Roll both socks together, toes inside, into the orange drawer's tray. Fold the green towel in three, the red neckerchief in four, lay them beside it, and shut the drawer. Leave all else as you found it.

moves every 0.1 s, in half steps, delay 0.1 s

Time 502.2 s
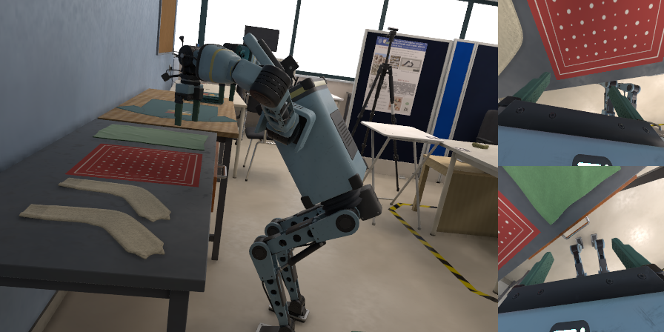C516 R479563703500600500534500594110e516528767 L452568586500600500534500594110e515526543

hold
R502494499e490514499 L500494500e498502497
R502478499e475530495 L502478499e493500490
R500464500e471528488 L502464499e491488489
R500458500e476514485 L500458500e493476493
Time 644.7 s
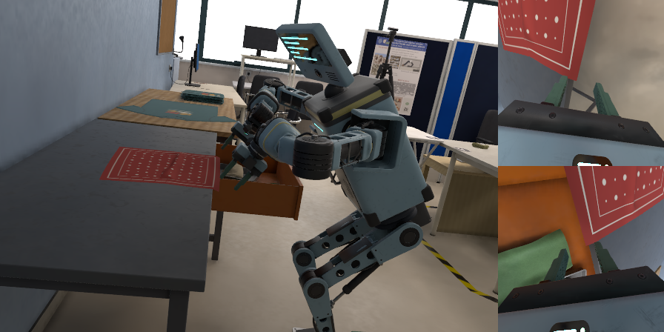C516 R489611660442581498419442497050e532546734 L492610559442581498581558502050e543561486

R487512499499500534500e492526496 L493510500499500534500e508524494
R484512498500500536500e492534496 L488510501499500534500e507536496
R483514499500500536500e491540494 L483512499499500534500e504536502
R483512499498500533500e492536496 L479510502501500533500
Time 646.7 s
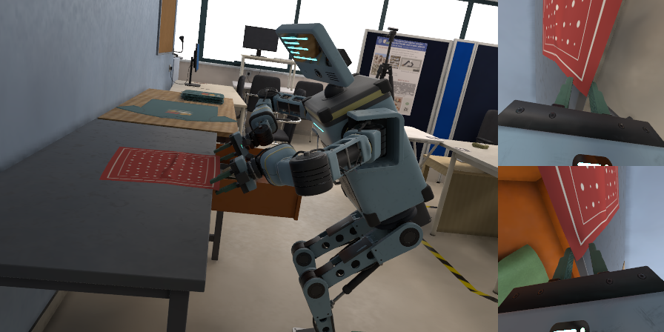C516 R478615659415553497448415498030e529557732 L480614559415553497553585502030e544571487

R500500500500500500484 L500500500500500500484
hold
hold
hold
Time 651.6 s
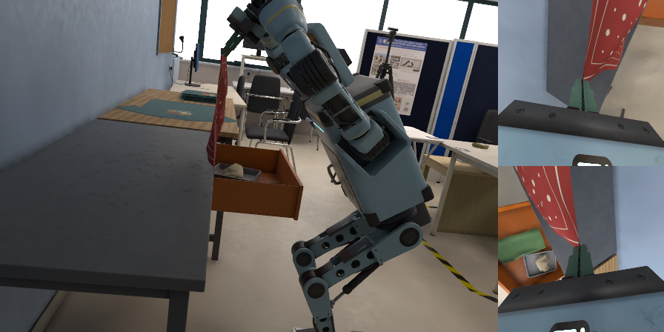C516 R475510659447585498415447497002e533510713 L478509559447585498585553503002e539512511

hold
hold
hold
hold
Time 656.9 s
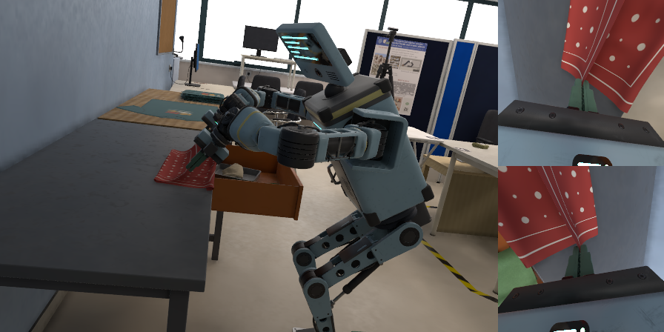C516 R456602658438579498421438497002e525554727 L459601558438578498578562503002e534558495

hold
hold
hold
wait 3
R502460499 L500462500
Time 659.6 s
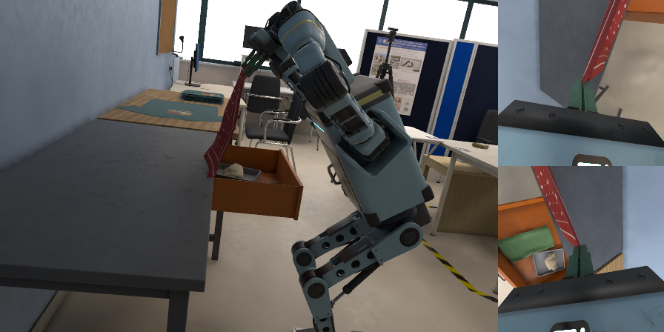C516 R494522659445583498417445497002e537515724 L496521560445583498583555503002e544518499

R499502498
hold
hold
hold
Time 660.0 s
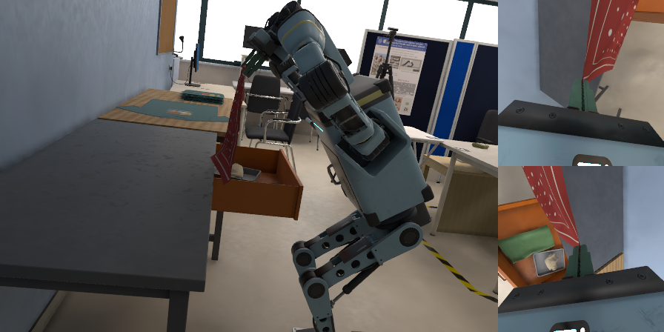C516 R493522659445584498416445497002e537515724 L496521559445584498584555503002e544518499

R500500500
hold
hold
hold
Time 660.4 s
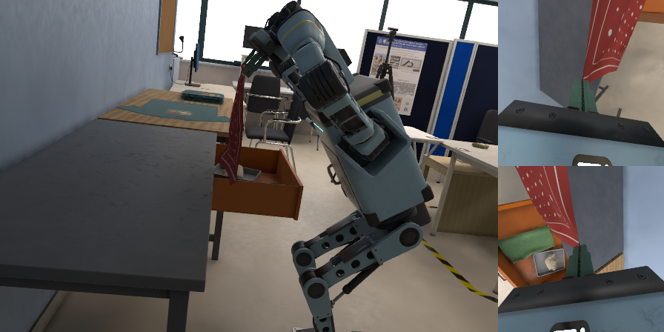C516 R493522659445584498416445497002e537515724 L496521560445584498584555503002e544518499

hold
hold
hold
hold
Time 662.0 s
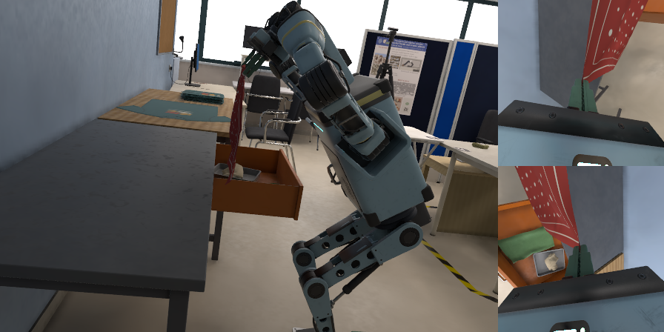C516 R493523659445584498416445497002e537515724 L496522560445584498583555503002e544518499

R486532500 L487558499
R474530498 L474550498
R457522497 L458534499
R441514499 L444520499
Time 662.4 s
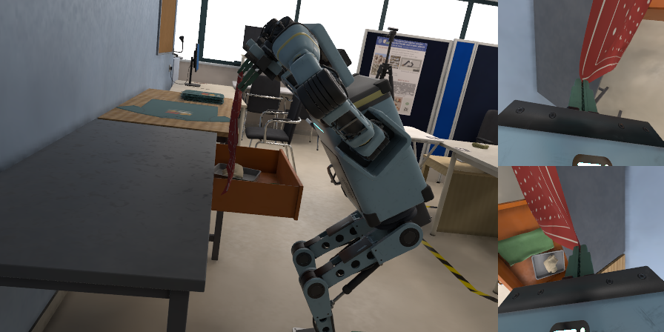C516 R489530659445584498416445497002e537518726 L492533559445584498584555503002e543523496

R434506499 L434508499
R431502498e482502481 L431504498500500500500
R431500498e483500478 L431500498
R431498498e481500475 L431498498
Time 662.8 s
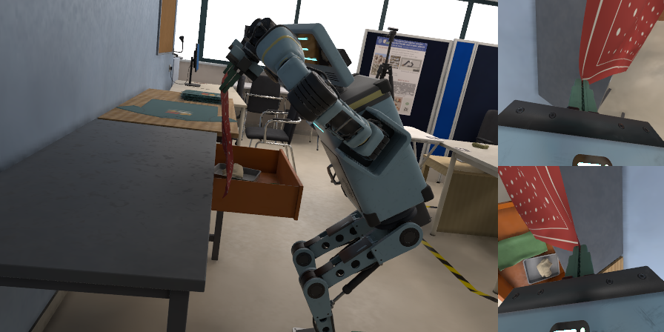C516 R475531658446584498416446497002e532520722 L478535559446584498584554503002e539526499

R430496496 L430496499
R431494498 L431496498
R431494498 L431496498
R431494498 L431494498e480494535
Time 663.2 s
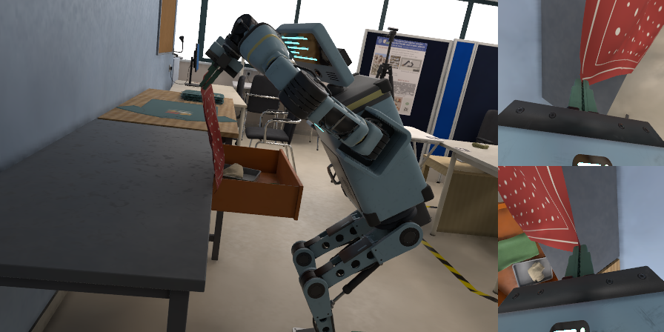C516 R460530658446584498416446497002e528520716 L462534558446584498584554503002e533526506

R436506497 L436506497e481496532
R443520497 L444518499
R457540497 L458540499
R473552499 L474554501
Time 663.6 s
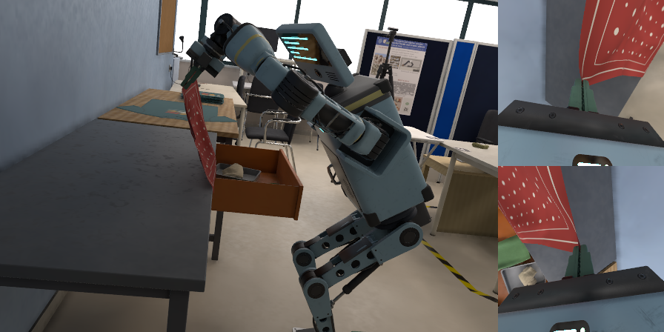C516 R446533657446584498416446497002e523521708 L449537558446584498584554503002e529526513

R488538501e497514509 L487538499
R498512501
hold
hold
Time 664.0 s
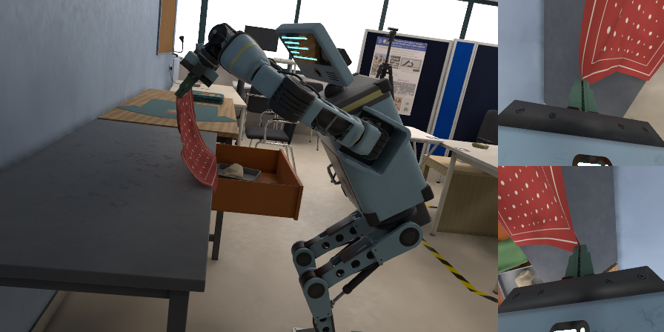C516 R444539658446584498416446497002e522524709 L447543558445584498584555503002e528530512

hold
hold
hold
hold
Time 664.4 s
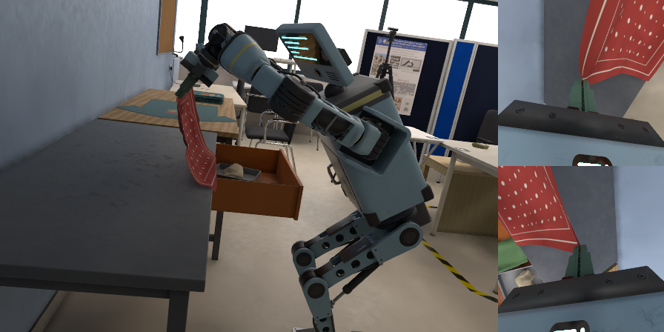C516 R444539658446584498416446497002e522525709 L447543558445584498584555503002e528530512

hold
hold
hold
hold
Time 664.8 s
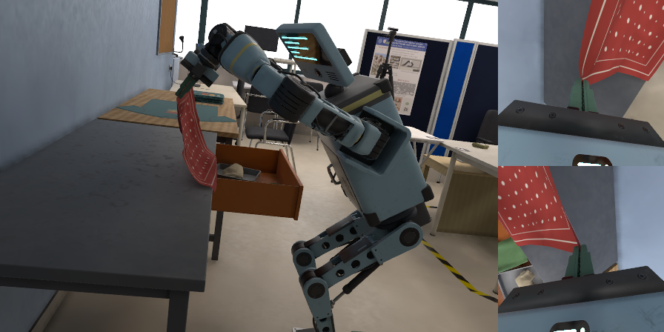C516 R444539658446584498416446497002e522525709 L447543558445584498584555503002e528530512

hold
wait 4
R480488499 L481490501
R463476498 L463478498
R456472498500502500500 L456474498
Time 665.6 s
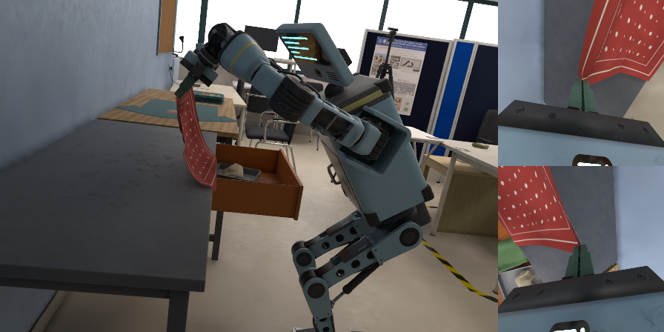C516 R443538657446584498416446497002e521524708 L445543558445584498584555503002e527530513

R458474499 L458476499
R476482500 L476484500
L492494498
hold
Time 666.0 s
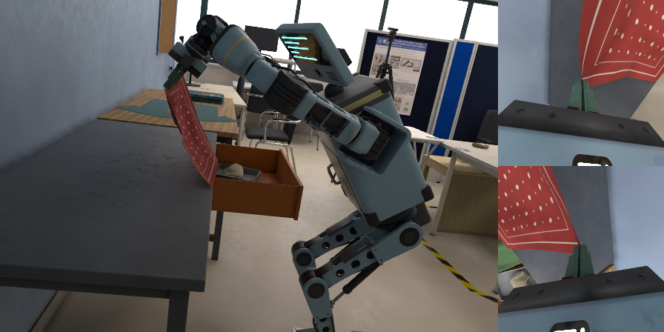C516 R434533657446584498416446497002e519522698 L437538558446584498584554503002e524527521

hold
hold
hold
hold
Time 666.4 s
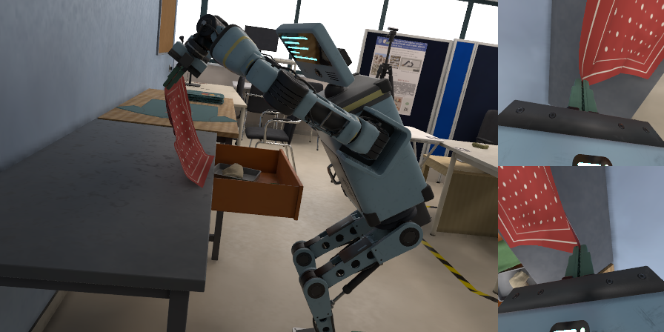C516 R434533657446584498416446497002e519522699 L437538557445584498584555503002e524527521

R498500501 L498500501
hold
hold
hold
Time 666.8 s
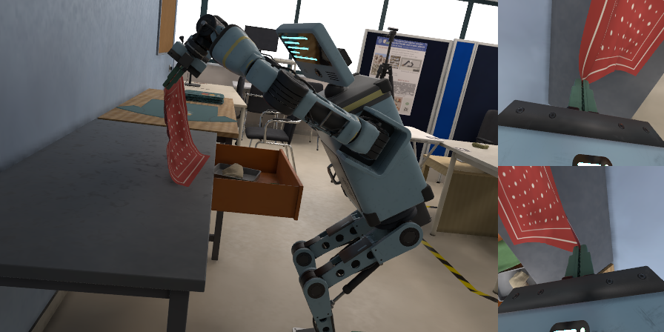C516 R434533657446584498416446497002e519522699 L437538558445584498584555503002e524527522

hold
hold
hold
hold
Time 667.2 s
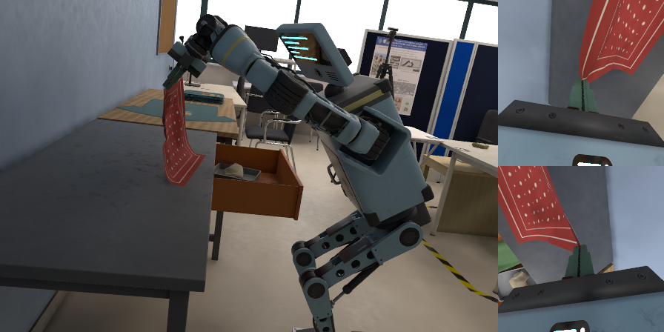C516 R434533657446584498416446497002e519522699 L437538558445584498584555503002e524527522

hold
hold
hold
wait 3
R485530503501502504500 L472520502499504503500
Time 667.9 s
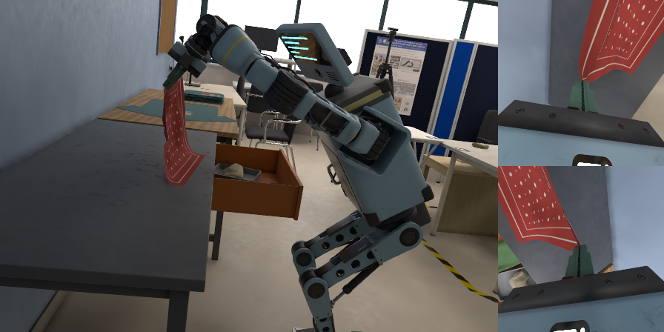C516 R434533657446584498416446497002e519522699 L437538558445584498584555503002e524527522

R469560504500506507500 L445540503500506507500
R457576505499508510500 L431554505501508509500
R455572504498508511500e491534511 L431554505501508512500
R453564505499506513500 L434552506502506513500e482530524
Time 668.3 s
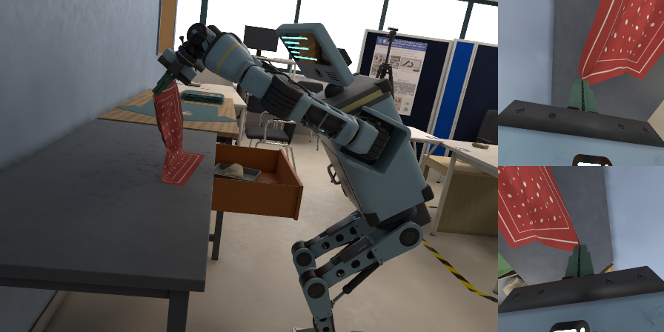C516 R429544658442581501419442500002e517528701 L427545558442581500581558499002e521532525

R448556506502504513500 L433552509500504514500e484526530
R446558505501502512500 L435554507500502514500
R453560505499504510500 L446562505501504512500
R483562504500504507500 L476562504
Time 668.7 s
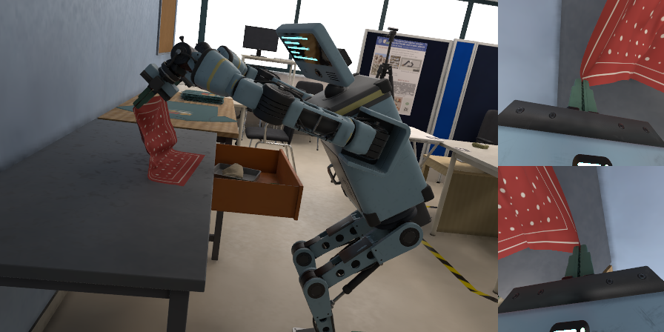C516 R418557659435576503424435503002e514535700 L413557560435576502576565497002e517538532

R519562499 L511562502499504503500
R548558499500502500500 L539558500500504500500
R562552499499504498500 L552554499
R563552501499502496500e517514547 L555552499501502497500
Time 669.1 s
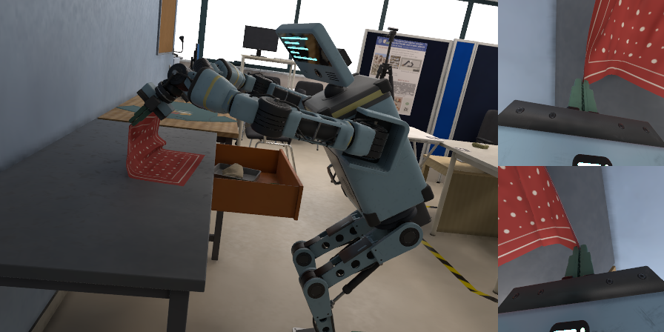C516 R420571659432573504427432504002e515542706 L413570560433574504573568495002e518547525

R562556502e516514542 L555556499
R560558500499500496500e516516538 L553556500501500497500
R558560500 L553556500499500496500e523520456
R555556499501502497500 L555554499499502496500e523518458
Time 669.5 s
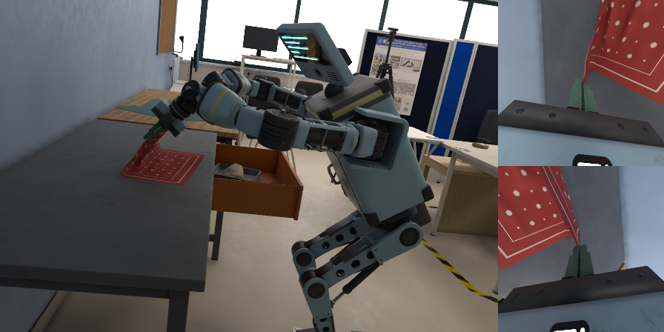C516 R434583659434575505425434505002e519545716 L425583560433574505574567495002e522552512

R555556499501502497500 L555552499501502497500e524518460
R555556499 L552552499501500497500
R555556499499500498500 L552552499501500497500
R552558499499500496500 L554552498
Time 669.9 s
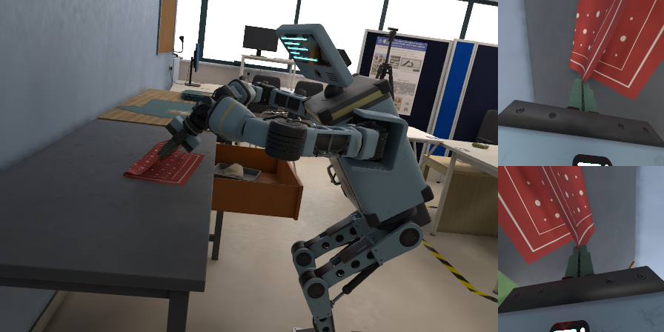C516 R446595659435575505425434506002e521550722 L437594560435576505576565494002e527556504

R547552498 L551546497
R528532498 L531528499
R510512501 L510510501
hold
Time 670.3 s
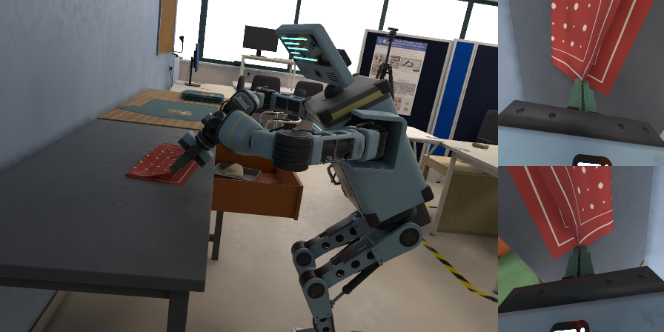C516 R456605659436576505424435506002e523555725 L447604559435576505576565494002e531561498

hold
hold
hold
hold
hold
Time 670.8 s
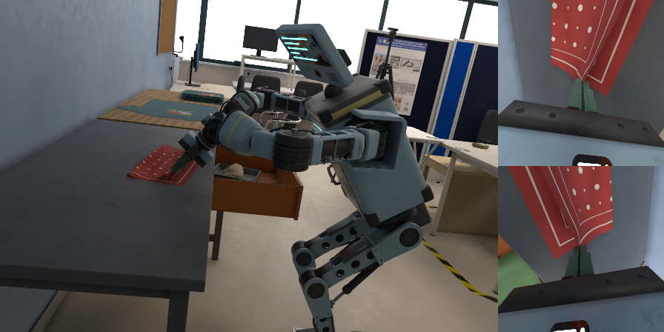C516 R456605659436577505424436506002e523555725 L447604560436576505576565494002e531561498

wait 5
R512508499 L511510498
R523518499499500503500 L521518498501502502500
R528522498501500504500e506506508 L527522497
R526520499501502504500 L524520496499500503500
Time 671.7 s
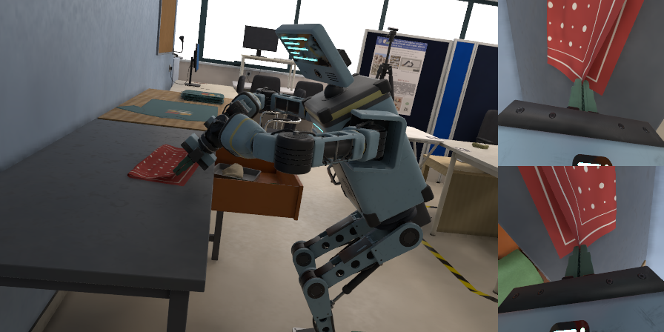C516 R459608659435576505424435506002e524556726 L449606559435576506575565494002e533562497

R523520499 L524520496499500503500
R522520500501500502513 L522518497499500503513
R514512500
L503502501
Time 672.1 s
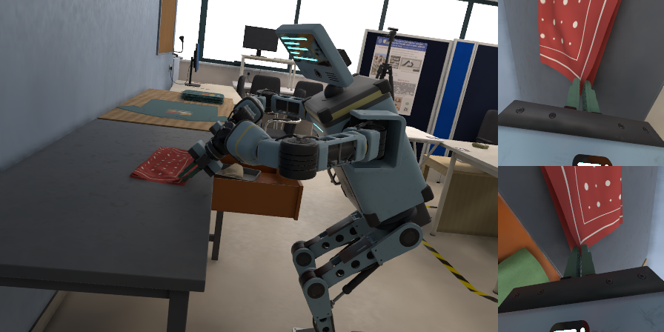C516 R464612658433574506426433506012e524558727 L454610559433574505574567493014e535564494

L500500500
R502500499 L502500499
R512498499 L512498499
R522496497 L522496497
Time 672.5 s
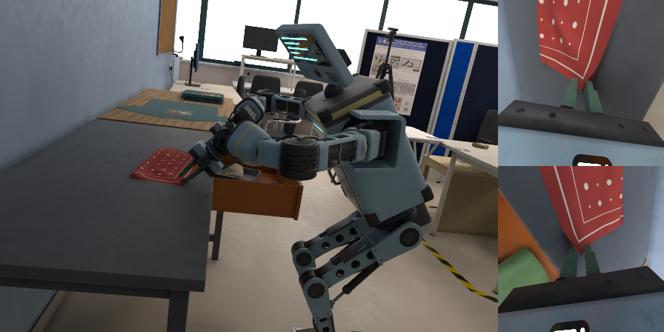C516 R465612658433574506426433506015e525558727 L455610559433574505574567493015e536565493

R528496498 L527496497e513492487
R525494498499502498500 L528494498502498499500
R513474498489506488500 L523478506501492490500
R503450498483508478500 L521460513501484480500
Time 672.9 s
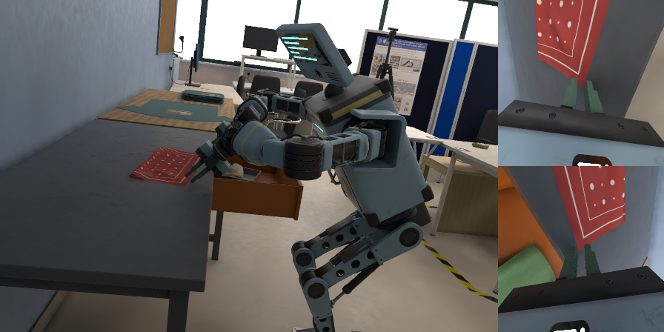C516 R470610658435576505425435508015e525558728 L461609558434575505575566495015e538563491

R499440498479512473500 L519452521503480476500
R497444495479516473500e498464494 L522456526506480477500
R494454492482520476500 L523464530507478478500
R491462489484524480503 L523468535510476479503
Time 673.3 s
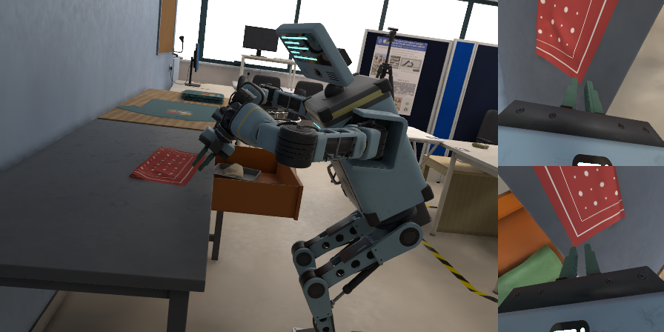C516 R470598657450587499416452525015e526551729 L465599563447585499585553509015e533557496

R485470488487526480500 L526476543514474481500
R480474485488528482506 L528478549515472483506
R476478482487528485500 L530480552513470484500e473482542
R472480480488528486503 L530482555512470485500
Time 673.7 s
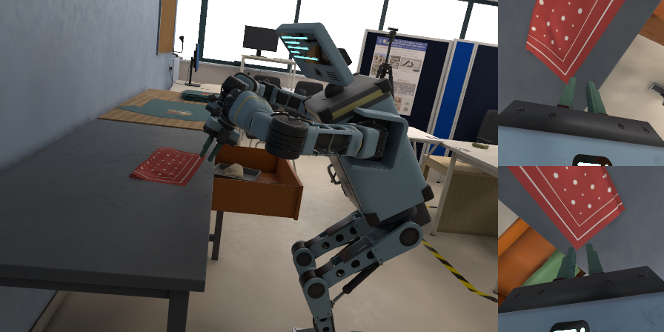C516 R466592654463593499417468546021e522548723 L471593573460592499587538531022e527554504

R469482480491530487500 L528486556513470487500
R468486478492530488503 L525486555513468487505
R468488478491532489500 L523488557512468489500
R469490480491532489503 L521488556511466491504
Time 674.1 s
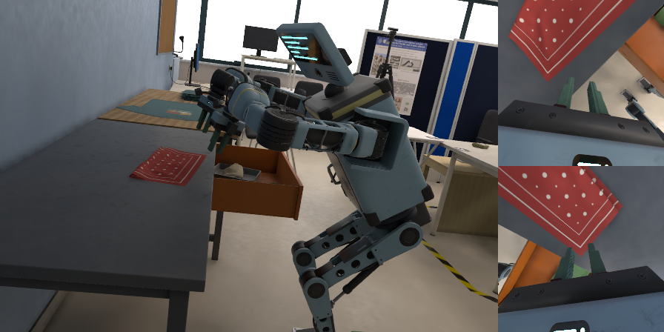C516 R459588650472596499428480566027e517546714 L477590586470595499580526555027e521552514

R471494481492532488500 L517490551510466493500
R471496478492534488503 L515490548510466493500e484490544
R471496478493534490500e485490452 L513492544510466493500e488490537
R469494480493534490503 L513492544508466494505
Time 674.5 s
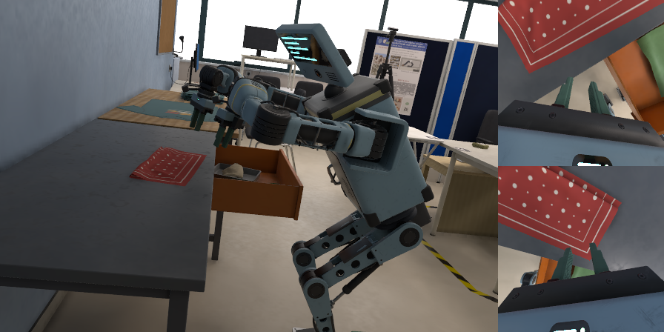C516 R453587645481598499446490584033e513546704 L481588597475597499564517575031e517550524

R471494478494534492500 L512490543509466496500
R474502479496534491503 L512494543509466496504
R474498476496534491500 L510496547508466497500
R478498474496534493503 L507496550508468497500
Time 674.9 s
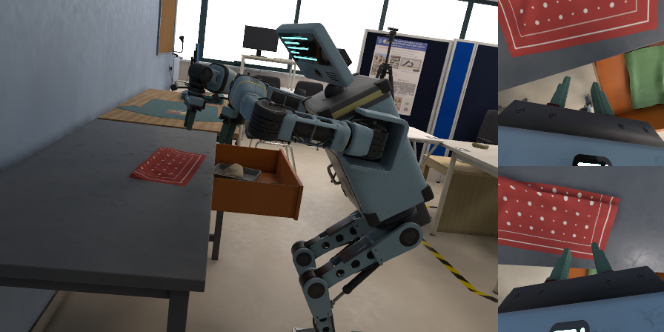C516 R446586640488599500470497595039e510544692 L484586606478598499542510590040e515549533

R485500474497536495500 L505498554507468500500
R490502471497536495500 L504500560507468500500
R491504465498536494500 L502502568507470500500
R494504466498534494500 L501504569507474500503e499492563
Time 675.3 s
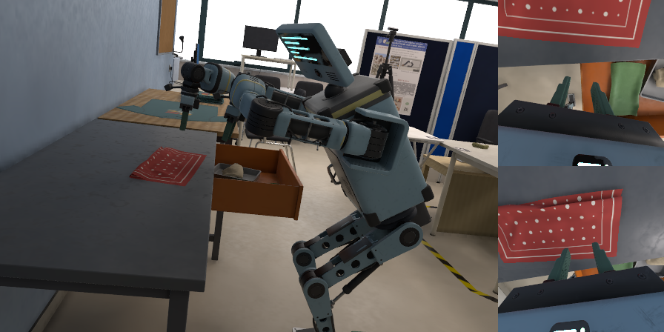C516 R443586634493600500496500600042e509544679 L485586619479598499519505598040e513549545

R499504477499520498500 L500504543504484499500
R500500493
R499500498500500500500 L501500502
hold
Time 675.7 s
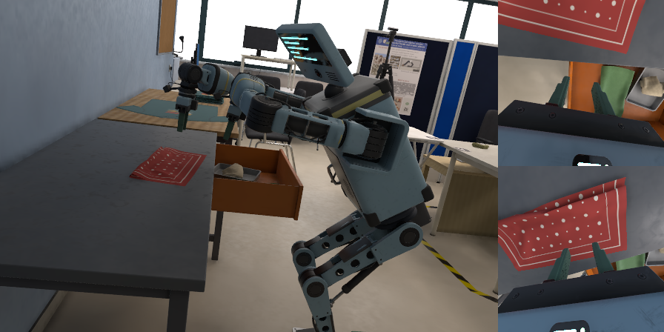C516 R443586630495600500509500600042e509544672 L485586627479598499508502600043e513548554

R500500500
hold
hold
hold
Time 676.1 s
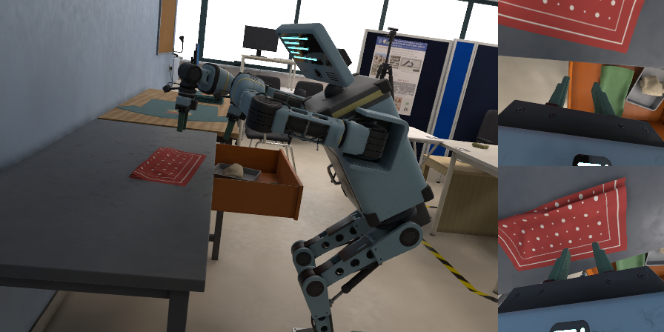C516 R443586630495600500509500600042e509544671 L485586627479598500509502600043e513548554

B504502500
B514508500
B527516499
B538523499
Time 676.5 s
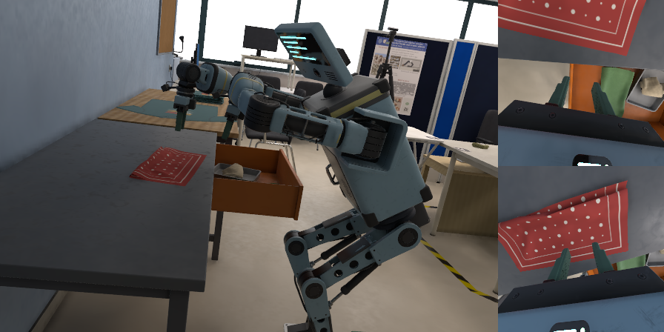C516 R439586628494600500509501600042e506544670 L482586625479598499509503600043e511548552

B544527499
B545527499
B540524499
B529517499
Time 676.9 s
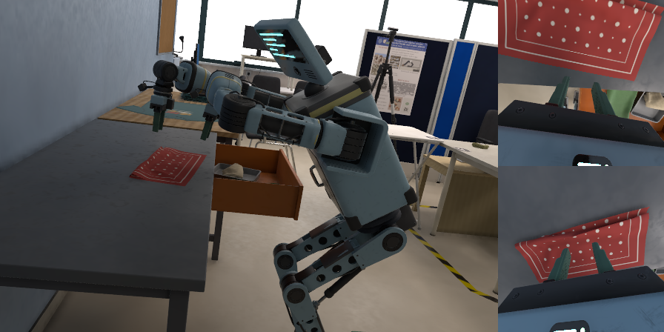C516 R420587616495600500509500600042e489544658 L462586612479598500509502600043e493548541

B514509500
hold
hold
hold
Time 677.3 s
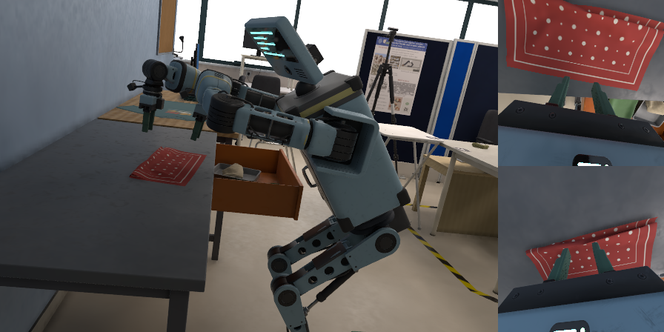C516 R415586612495600500509500600042e481544653 L457586609480598500509502600043e485548536

hold
hold
hold
L500500500
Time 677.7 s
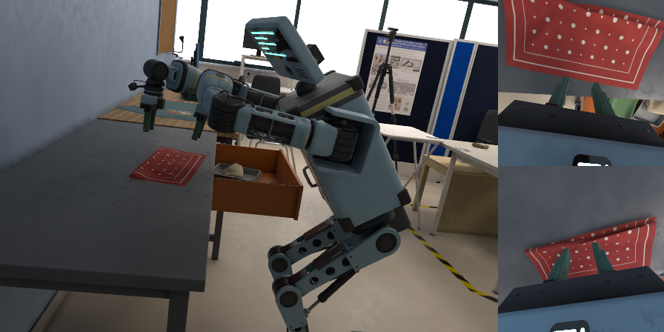C516 R415586613495600500509500600042e482544653 L457586609479598500509502600043e486548536

hold
hold
R502506499500500500503 L500504500
R508532502 L502530496501500502500
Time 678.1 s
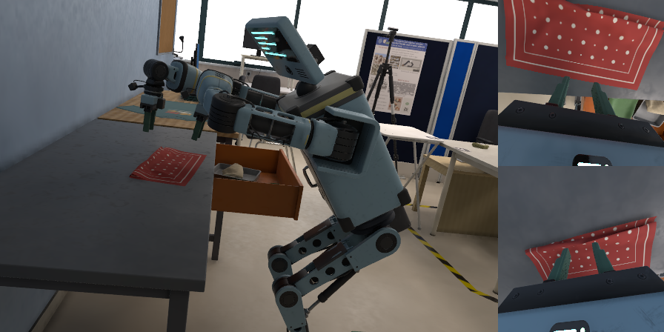C516 R415586613495600500509500600042e481544653 L457586609479598500509502600043e485548536

R515562504 L503558493502498503500
R518576505501498497500 L502570492502498503500
R516576502 L501570494502498503500
R510576501499498498500 L502572496502498503500
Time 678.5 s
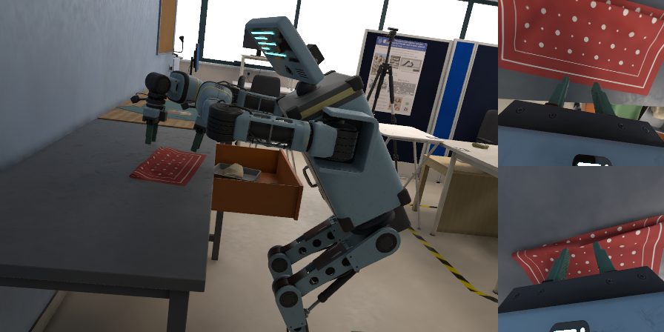C516 R418600613496600500508500600045e481551660 L458599608477597501508501600043e485555533

R507574500499498498500e501534512 L503568498504498502500e499534488
R504556502 L502550499
R501534502 L500532500
R500522500500500500497 L500522500
